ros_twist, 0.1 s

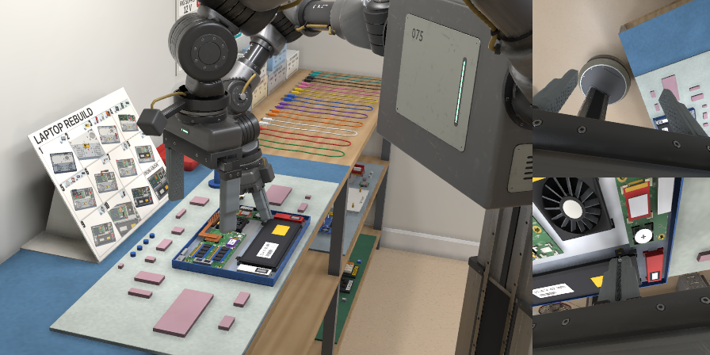R 223 -502 47, -28 20 -94, -57 -82 0, 4. L 531 123 371, 0 0 -100, 34 -94 0, 110. Base. Camera 742 981 766, -31 -88 -37, -95 31 4

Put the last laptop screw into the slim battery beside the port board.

right_twist: {linear: {x: -0.002, y: 0.004, z: -0.023}, angular: {x: 0.00, y: 0.00, z: 0.00}}
right_gripper: {position: 0.000}
left_twist: {linear: {x: 0.000, y: 0.000, z: 0.000}, angular: {x: 0.00, y: 0.00, z: 0.00}}
left_gripper: {position: 0.110}
cmd_vel: {linear: {x: 0.000, y: 0.000}, angular: {z: 0.00}}
